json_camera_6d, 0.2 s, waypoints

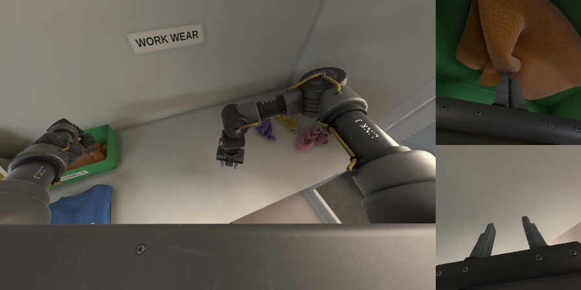R 52 94 679, 0 56 83, 98 15 -10, 49. L -731 21 828, -29 37 88, -77 46 -44, 4. Base. Head 0 56. Camera 747, 0 -56 -83
{"right": {"position": [0.052, 0.094, 0.679], "rotation": [0.176, -0.817, 0.550, 0.984, 0.148, -0.095], "gripper": 0.049}, "left": {"position": [-0.731, 0.021, 0.828], "rotation": [0.571, 0.807, -0.153, -0.770, 0.461, -0.442], "gripper": 0.004}, "base": [0.000, 0.000, 0.000], "head": [-0.001, 0.977]}

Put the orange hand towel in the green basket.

{"right": {"position": [0.052, 0.094, 0.679], "rotation": [0.176, -0.817, 0.550, 0.984, 0.149, -0.094], "gripper": 0.049}, "left": {"position": [-0.727, 0.010, 0.815], "rotation": [0.572, 0.806, -0.152, -0.770, 0.465, -0.436], "gripper": 0.003}, "base": [0.000, 0.000, 0.000], "head": [0.000, 0.976]}
